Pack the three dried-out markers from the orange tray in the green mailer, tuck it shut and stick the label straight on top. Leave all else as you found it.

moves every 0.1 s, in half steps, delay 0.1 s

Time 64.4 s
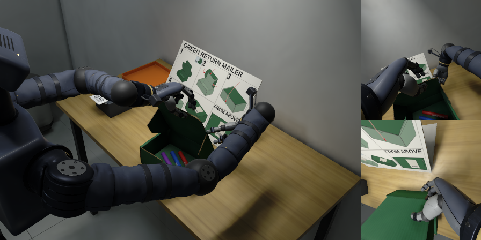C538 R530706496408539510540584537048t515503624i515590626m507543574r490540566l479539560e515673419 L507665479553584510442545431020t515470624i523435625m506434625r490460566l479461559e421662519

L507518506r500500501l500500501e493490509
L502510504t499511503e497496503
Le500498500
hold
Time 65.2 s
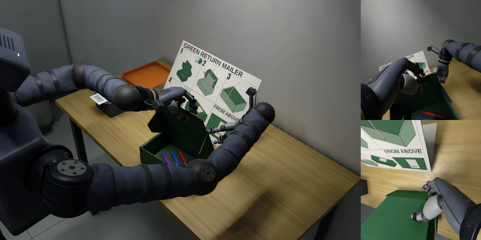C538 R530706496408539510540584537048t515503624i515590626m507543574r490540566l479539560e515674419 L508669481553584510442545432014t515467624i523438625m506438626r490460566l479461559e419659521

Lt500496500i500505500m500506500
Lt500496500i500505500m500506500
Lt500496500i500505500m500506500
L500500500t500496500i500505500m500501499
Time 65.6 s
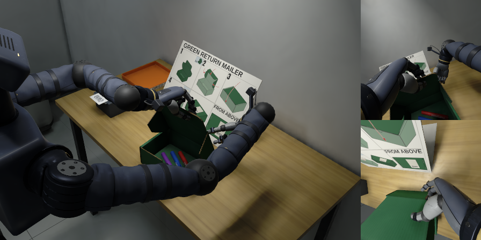C538 R530706496408539510540584537048t515503624i515590626m507543574r490540566l479539560e515674419 L508669481553584510442545432003t515463624i524444625m506445626r490460566l479461559e419658521

Lt500496500i500505500
Lt500494498i499503499m500505498
Lt502481492i498509496m499511495r500499498l500500498
Lt504471485i496514492m499516492r500500497l501500497
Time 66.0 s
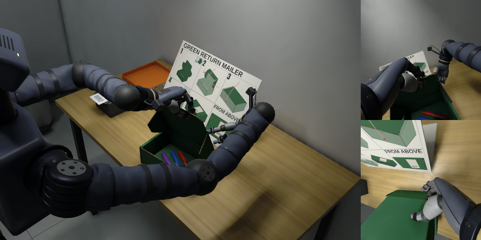C538 R530706496408539510540584537048t515503624i515590626m507543574r490540566l479539560e515674419 L508669481553584510442545432000t515461625i524447626m506447625r490460566l479461559e419658521

Lt504468483i496515492m499516491
L497500499502500499500i496516493m500516491r500500497l501499497
L494502496510498492500i498516493m500517491r500500497e499490503
L489508489521498483500l500500498e502482499
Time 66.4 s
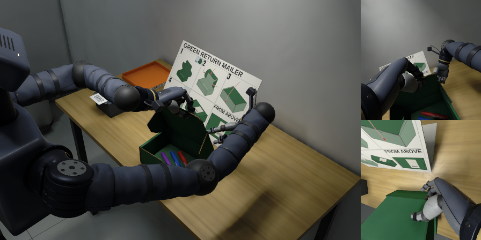C538 R530706496408539510540584537048t515503624i515590626m507543574r490540566l479539560e515674419 L508669481554584511443546432000t514459624i518447625m505447625r491460562l479460556e419658521

L483514481532500474500i500517492r500500497l500500498e502488499
R497500499 L480520472538502467500t503470484i496516492l500500498
R490506496500492500500t500505500i500496500m500500499l500500499 L476528469541500463500i495515493r500499497l500499498e512536482
R482512494501486502500t500502500i500499500m499500500l500500499 L475532467543500463500e509570479
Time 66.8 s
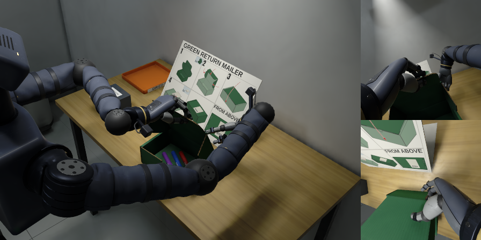C538 R529706496408539510540584538048t515504624i515590626m507543574r490540566l479539560e515673419 L505671477570565530456572447000t518460624i528448625m506448625r491460559l479460553e420656520

R478516494499484503500t500505500i500496500 L477536471544500465500e503580477
R476516495498488501500t500499500i500501500l500500501 L480536472541500468500r499499499l500499499e498574479
R478512494498492501500 L484534476537500469500e493568483
R482510494m501500500 L485532480534502473500e489564485
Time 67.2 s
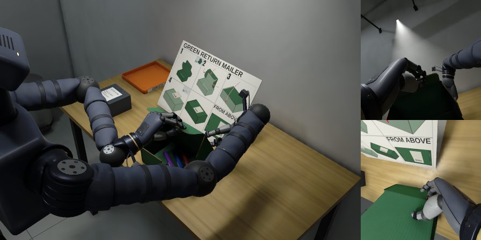C538 R524709495408538500535584541043t515507624i515587626m506543574r490540566l479539560e514675419 L500676472582533546478593472000t518460624i529448625m506448626r490459557l479459552e421671516

R488506498 L489532485531500476500i491515493r500499499e486554488
L494530490528500480500e486548488
L494532490525500481500e486546488
Rt499500500 L492538490521500483500e484548487
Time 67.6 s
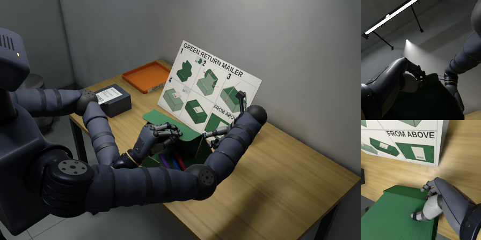C538 R522710494407537499534585541046t516505624i515588626m507543574r490540566l479539560e514677418 L498680469586508550495600494000t517459624i526448625m506448626r490458556l478459551e419682513

L494542492518500486500e481548486
L496546495517500489500e479548485
L500546500513500490500i494515492m499518489r500499499e477546486
L503546503510500494500e478542488
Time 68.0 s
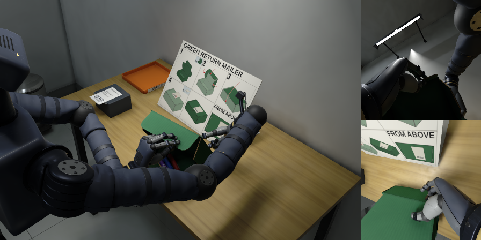C538 R522710494407538499534585541046t515505624i515588626m507543574r490540566l479539560e514677418 L497687468586491550507600507000t516460624i526448625m506446626r490458556l478459551e415692510

L502530504e486528493
L502510504502500499500e493510499
hold
hold
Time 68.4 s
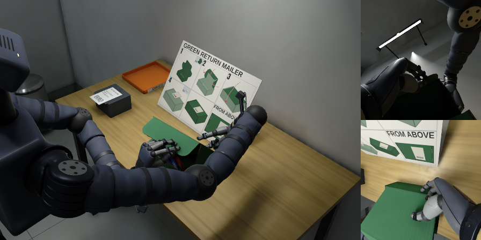C538 R523710494407538499534585541046t515505624i515588626m507543574r490540566l479539560e514677418 L497692468586487550509599511000t516461624i527449624m505448625r490457556l478459551e412698508

hold
hold
R500502500
Li492515492m499517490
R501502502
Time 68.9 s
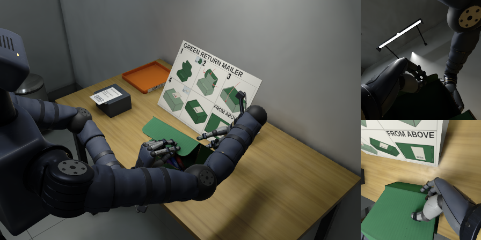C538 R523710494407538499534585541046t515505624i515588626m507543574r490540566l479539560e514677418 L497692468586487550509599511000t516461624i527449624m506448625r490457556l478459551e412698508

hold
Rr500500501
Lm498516490
R502500499500502500500 L504506505500502500500t501474488i494513494m498513493
R508500499500504500500 L511516511502504499500t501478491i494511495m499512494e492508501
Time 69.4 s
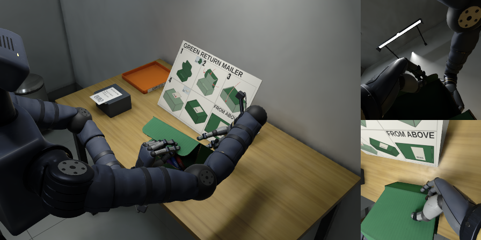C538 R523710494407538499534585541046t515505624i515588626m507543574r490540566l479539560e514677418 L497692468586487550509599511000t516460624i526449624m507448625r490457556l478459551e412698508

R510502498500504500500 L514524514502504499500t500480492i495510495m499511494e488516498
Rr499500500 L514526514t500482493i496509496m497509495e489518494
R502504499500502500500 L512524512499502503500t500490497i499504499m498505498e487518495
L511520511494502507500t501499499i501499500m500501500e485518495
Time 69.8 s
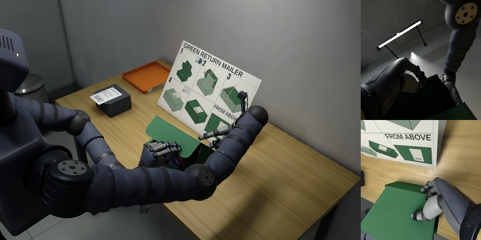C538 R524710494408538501536584540046t515505624i515588626m507543574r490540566l479539560e514677418 L499696470587485547511599512000t515462624i523449624m508447625r490457556l478459551e411700508

L509518511486500512500t502500500i501498500m501500500e480522498
L511514511478500520500t502501499i501498499m501500499e478522498
R500502500r501500500 L510512509475500523500t501501499i501497499m500501498
L509512507472500527500t500504499i501493500m499496498r500501502l500501502
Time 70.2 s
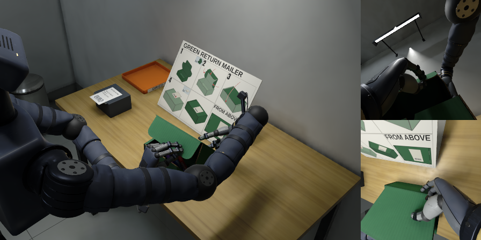C538 R524710494408539502536584540046t515505624i515588626m507543574r489540566l479539560e514677417 L500699471588496548503600503009t516466625i524446625m510440627r490457556l478459551e407705507

L509512505470500527500t500506499i500490501m497495498r500503503l500501504
R498504496504500498500 L506512504470500527500t500504499m497498498r500502506l500501503
R497504497505500496500 L504512505469500526500t500503499m497500498r500501504l501501505
R496502495507500495500 L504510505469500526500t500499500i499499500m497503499e496504502
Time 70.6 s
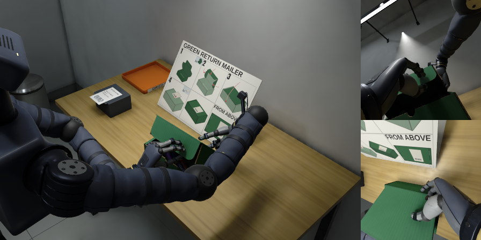C538 R524710494408540502537583542046t515505624i515589626m507543574r490540566l479539560e514678416 L501702472586524546483597480025t515473624i525436625m508431625r490460560l478460555e403708507

R496504495508500492500e507508469 L502508504472500527500t500495500i499504500m498505500r500500505l501501504
R496504495511498489500 L500508500472500527500t500496500m499508501
R493504494514496486500t499501500r500501500 L497510497469500526500t500496500i500504500m500502501
R493506494515496483500t499504500i500497500l500500499 L495512493468500528500t500497500m500502501
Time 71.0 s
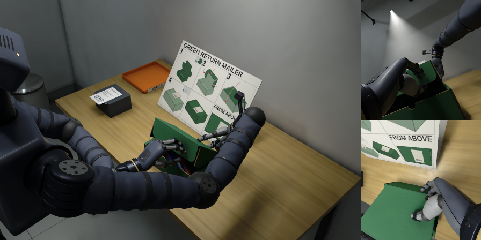C538 R524710493411545504542578547046t516505624i515589626m507543574r490540566l479539560e515679411 L501704472580546539468587464017t515470624i524438625m506437624r490460565l479461559e403708507

R491508493515496479500t499508500i500492500m500500498r500501498l500500498 L495512493470500527500m500501501
R491508493517496478500t499512500i500489500m500500497r500500497l501500497 L495516493469500526500t500501500m500498501e502506490
R491508493517496478500t499507500i500494500m500500497r500500497 L496518495473500524500t500496499i499503499m500498501r500500499l500500499e507498497
R491510495517494478500t498507500i500494500m500500497r500500497l501501497 L496520495477500523500t500491498i499505499m500499500r500500497l500500498e510488504
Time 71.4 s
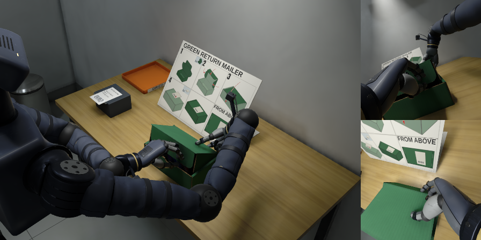C538 R523711492418557507550565557043t517507625i515586626m507543572r490541564l479539558e516682403 L499708469569568526452569446011t516468624i524440625m506443623r490460566l479461559e402711504

R493510494514496481500t498503500i500496500m500500497r500500497 L498516496483500516500t501488497i499506498m500501500l501500497e510486509
R494508496507498491500t497502500i500497500m500500497l500500498 Lr500500497
Rt497501500i500498500r500501499l500500499 Lt500495498m500499501r500500497l501499497
Rt497500500i500498500m500501500 L503500503t499508503i501495502m501492504r500500502l500500502
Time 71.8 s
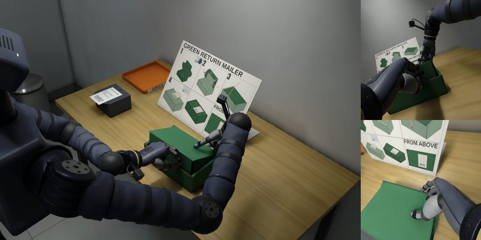C538 R522712492426566510556553563041t518509625i515586625m507543569r490541561l479540555e516684397 L497711468561578517445556438000t516458621i523446623m506448621r490460563l479461557e404709504

R497506499i500499500m500500502r500500501l500500501 Lm501490505r499499503l500500502
R502506499501502497500t497499500r500500502 L494494496t499515503i501488502m501479506e505490507
R506508500504508494500t497498500i499500500m500500503l500500502 L478484483m501476505r500500502l500500502e507490506
R506510498508508488500t496498500i499501500m500500504r500500502l500499504 L455470497501504497500i500493500m500478503e489492522
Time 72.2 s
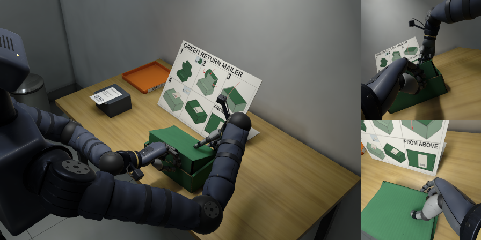C538 R522712492426566511557553563042t519508625i515587625m507543570r490541562l479540556e516684397 L497711467560578517445556438010t515466624i524440625m506443624r490459565l479461558e404708505

R500510496511502485500t496499500i500502500m500500504r499500502 L434464529501510493500m500491500e454494556
R497508497512500482500l500500502 L425464564504512488500m500505499e419488588
R492510497513498479500t493501500r500500502 L425468585505514485500m500509499e394476600
R492510497515498479500t495504500i500497500r500499502 L427470595505516485500m500508499e373464600
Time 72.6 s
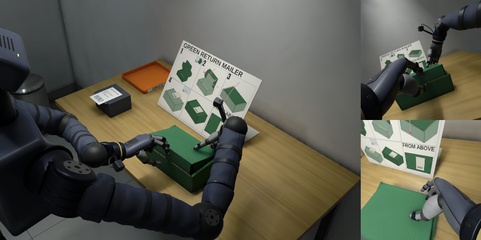C538 R523713492433572518563543565047t520504625i515588625m507543574r490541564l478539559e516685391 L484704473565575515445560442030t515473625i524433625m507425627r490460566l479461560e395706516

R493512494515498479500t496508500i500492500m500500498r500499500l501500499 L428470597505516487500e357452594
R496510495514498481500t497511500i500489500m500500497r500500497l501500497 L427472595505516487500e346440577
R497510497513500484500t497501500i500503500m500500501r500500501l500500501 L426478593505514487500e337432557
R499510498511500489500 L424486594504510490500e334428534
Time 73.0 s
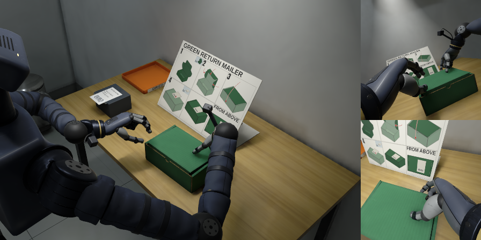C538 R522715491444579525567526569041t518507625i515582626m507543572r490540564l479539558e515687385 L469697493574567509445568451026t515474625i524433625m507432626r490460566l479461560e366696535

R499508498508500492500t497499500i500507500l500500502 L422492595506506493500e339424515
R497508499507500495500t496499500i500502500 L420500594505504496500e348424494
R497508499t495500500 L419506592504502498500e361424478
Rt494500500 L418512588503498501500e380428465
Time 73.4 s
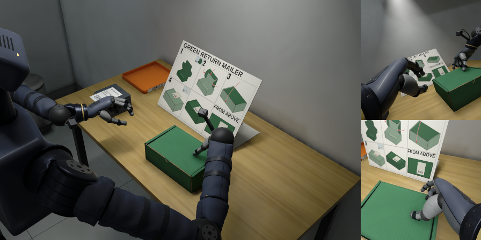C538 R523715491449581530569518570044t519506625i515588626m507543575r490540566l478539560e515688381 L452695513578562508446573457026t515474625i524433625m507433626r490460566l479461560e331680539

Rt494500499 L419520586502494504500e400428463
Rt493500499 L418526584503492507500
L417530582504490509500
L418534579502488510500
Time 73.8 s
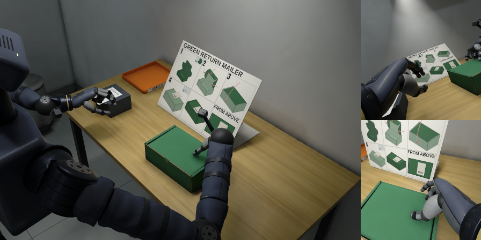C538 R522715491449580530569517571044t518506624i515588626m507543575r490540566l478539560e514688381 L434699531576564511446572457026t515474625i524433625m507433626r490460566l479461560e309665531

Rt493500500 L417534578502488510500
Rt492500500 L419532577501488508500
L421532576501488508500
L432528565501490508500
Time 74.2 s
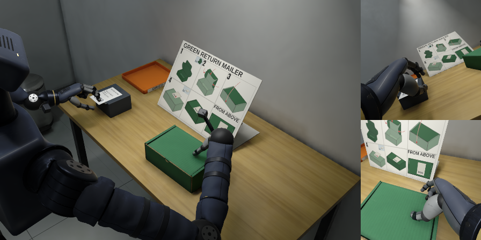C538 R522715491449580530569517570044t518506624i515588626m507543575r490540566l478539560e514688381 L416706549570569519445569453026t515474625i524433625m507433626r490460566l479461560e299653524

L449522549500494506500
Rt492499500 L469512530502496504500
L488504514
Rt491499499 L499500503501498502500
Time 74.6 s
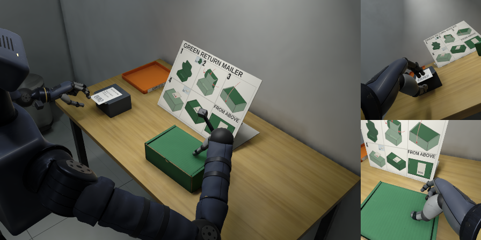C538 R522715491449580530569518570044t517506624i515588626m507543575r490540566l478539560e514688381 L404711560566571523444567451026t515474625i524433625m507433626r490460566l479461560e296648521

L502500499
hold
hold
Rt491500499
hold
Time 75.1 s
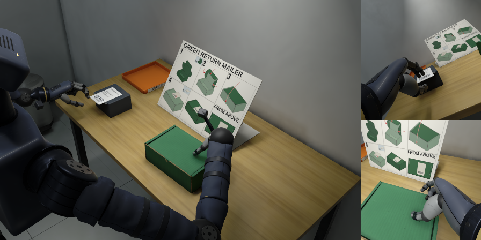C538 R522715491449580530569518570044t516506624i515588626m507543575r490540566l478539560e514688381 L403711560565572523444567451026t515474625i524433625m507433626r490460566l479461560e296648521

L504500498
hold
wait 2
Rt492500500 L516508513t500499500i500502500m500502500
L530516526500502500500
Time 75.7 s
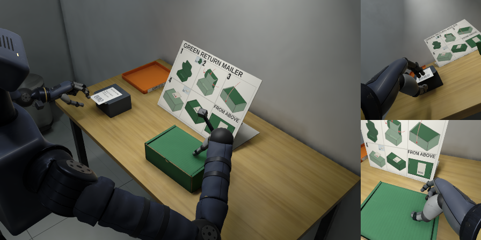C538 R522715491449580530569518570044t516506624i515588626m507543575r490540566l478539560e514688381 L404711560565572523444567451026t515474625i524433625m507433626r490460566l479461560e296648521

Rt493500500 L538520530i500501500
L536518529
Rt494500500 L529514523
L522510517
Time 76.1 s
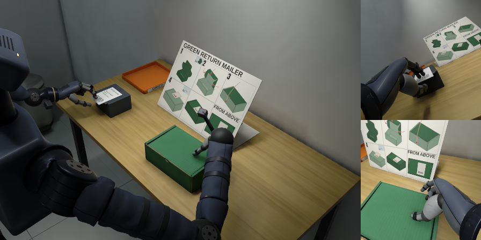C538 R522715491449580530569518570045t516506624i515588626m507543575r490540566l478539560e515688381 L411715566566572522444567451024t515473625i524434625m507434626r490460566l479461560e300656525

L512506508
Rt495500500
L500500500
L500500500500502500500t500495500i500504500m500505500
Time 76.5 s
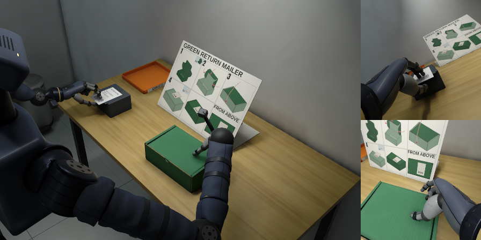C538 R523715491448580530569518570045t517506624i515588626m507543575r490540566l478539560e514688381 L414716568566572523444567451024t515473625i524434625m507434626r490460566l479461560e302659527

Lt500494500i500505500m500506500
Rt495500500 Lt500494500i500505500m500501500
Lt500494500i500506500
Rt496501500 Lt500494500i500505500
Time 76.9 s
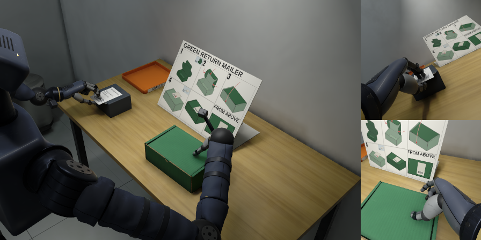C538 R523715491449580530569518570044t517506625i515588626m507543575r490540566l478539560e514688381 L413716568566572522444567452014t515467625i524439626m507436626r490460566l479461560e302658527

Lt500494499i500506499
Lt500498499i500506499
Lt500495498i499502499m500504498
Rt496500499 Lt501489496i498504498m499507497r500500498l500500498
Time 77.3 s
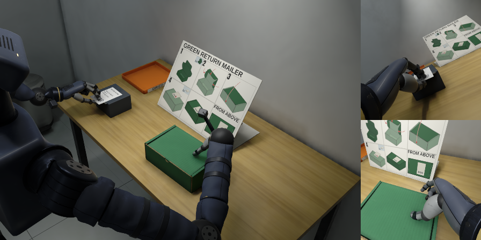C538 R523715491449580530569518570044t517506625i515588626m507543575r490540566l478539560e514688381 L413716568566572522444567452009t515463625i524444626m507435626r490460566l479461560e302658527

Lt502483494i498507497m499509496r500500497
Lt502483494i498508497m499509497l501500497
Lt502486495i498509497m500509497r500500497
Lt501489496i498510496r500500497l501499497
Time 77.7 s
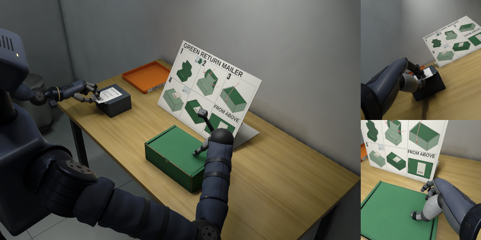C538 R522715491449580530569517570044t518506624i515588626m507543575r490540566l478539560e514688381 L413716568566571523444567452003t515458623i524443625m506437625r490460563l479461557e302658527

Rt497501500 Li498511496
Lr500500497l500500498
Rr500500499 Ll500500498
Lm499507497r500499497l500500498
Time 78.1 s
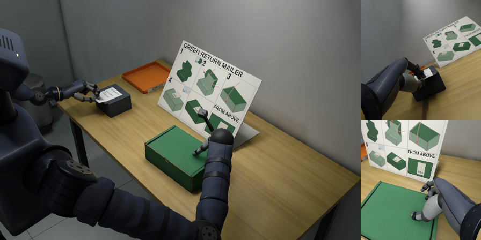C538 R522715491449580530569517571044t518506624i515588626m507543575r490540566l478539560e514688381 L414715568567571523444568452001t515457623i523444625m507438625r491460560l479460554e302658527

L500504500
L500484500l500499498
Rt497502501 L501458502r499499499
L500428500503500497500
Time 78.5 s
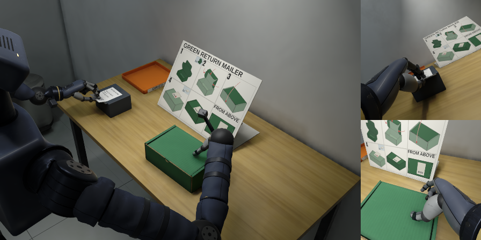C538 R523716491449580530569517571045t518505624i515588626m507543575r490540566l478539560e514688381 L414713568566572522444567452000t515456623i523445625m506442623r491459557l479460552e301656526

L498410496506500493500i499510496m500502499r499499499l500499499
Rt497503500r500500501 L505404491511500489500t500496499i500505498m500500501r500499499
L518410482514498486500
L548436459512498486500m500501500r500499499
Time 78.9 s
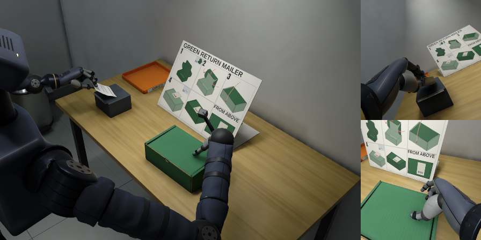C538 R523715491449580530569517571044t518506625i515588626m507543575r490540566l478539560e514688381 L414697567569567525447572455000t515456622i523447624m506442624r490458556l478459551e298651523

L576466434509496490500t501495498m500503499
L592490419507496491500t501494498i499505498
L595500415506496493500e573580552
L594502413507496495500m500502499e593584552
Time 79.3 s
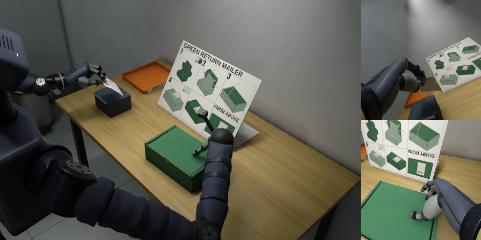C538 R523715491449580530569517571044t518506624i515588626m507543575r490540566l478539560e514688381 L431687553575558532456580459000t514456623i524447624m506442624r490457556l478458550e308663531

L596500413507496495500e611590547
Rr500500499 L596504413507494495500e626596537
L597504415507494495500e637594523
L595504415505496496500e643586506
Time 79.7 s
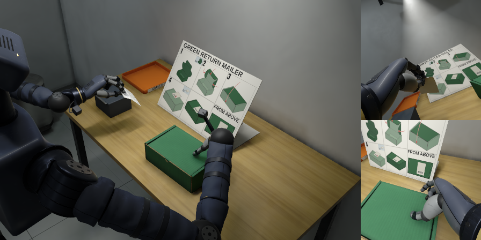C538 R523715491449580530569517571044t518506624i515588626m507543575r490540566l478539560e514688381 L449687536575554537459583461000t514456623i524447624m506441624r490457556l478458550e327678538

Rt498503500 L594504413503498497500e646576492
L596504413e644564477
L596504413501500497500e641554465
L597504415e635542455
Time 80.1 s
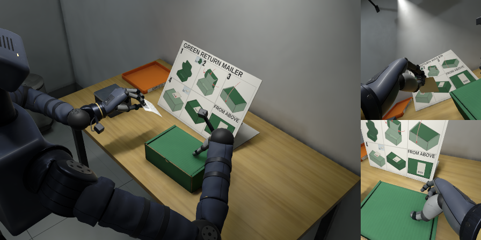C538 R523715491449580530569518571044t518506624i515588626m507543575r490540566l478539560e514688381 L469688518576552540462584462000t514456623i524447624m506441624r490457556l478458550e358694537

Rr500500501 L595506415e627532445
L593506416e617522438
L586506419t502494498i498506498e606516437
L568504435t502492497i498507497m499504498e580508447
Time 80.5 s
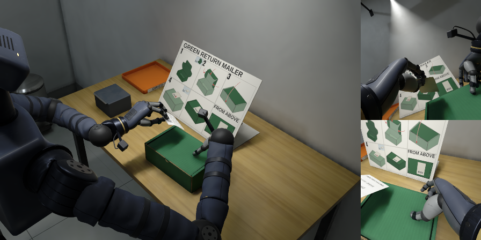C538 R523715491449580530569517571044t518506624i515588626m507543575r490540566l478539560e514687381 L490689500576551540463585462000t514456623i524447624m506441624r490457556l478458550e386702526

L549502456t502490496i498508497
L526502479
hold
hold
